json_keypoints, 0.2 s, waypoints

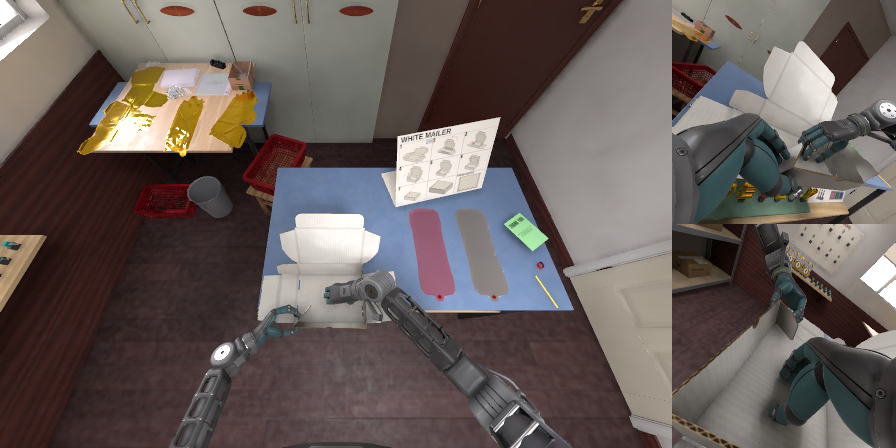R 330 -18 797, 0 -1 -100, 1 100 -1, 41, tips 16 20 124, 22 77 124, 4 75 124, -13 79 122. L 259 132 820, 0 -95 -32, -100 0 -1, 26, tips 15 -26 125, 21 -67 126, 4 -68 125, -13 -69 122. Base. Head 0 64. Camera 223 0 1639, 44 0 -90, 0 -100 0
{"right": {"points": [330.7, -16.1, 916.8, 329.8, -48.0, 797.2, 330.4, 12.9, 796.5], "thumb": [15.7, 20.0, 124.1], "index": [21.7, 76.9, 124.5], "middle": [4.3, 75.0, 124.4], "ring": [-12.8, 79.0, 122.0]}, "left": {"points": [258.5, 246.1, 858.4, 235.7, 132.4, 819.8, 282.2, 132.5, 820.2], "thumb": [15.3, -25.7, 124.9], "index": [20.6, -66.7, 125.6], "middle": [4.2, -67.7, 125.5], "ring": [-12.5, -68.5, 121.7]}, "base": [0.0, 0.0, 0.000], "head": [-0.001, 1.115]}

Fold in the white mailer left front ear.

{"right": {"points": [326.6, -21.4, 899.2, 326.0, -58.8, 780.4, 326.7, 7.9, 778.1], "thumb": [14.7, 16.9, 124.7], "index": [20.7, 78.0, 125.5], "middle": [4.5, 76.9, 124.9], "ring": [-12.9, 78.9, 122.0]}, "left": {"points": [254.6, 238.3, 860.2, 234.1, 125.6, 818.7, 276.0, 125.6, 819.1], "thumb": [15.3, -31.1, 124.8], "index": [20.6, -70.8, 125.3], "middle": [4.2, -64.5, 125.5], "ring": [-12.5, -63.6, 121.7]}, "head": [-0.005, 1.116]}
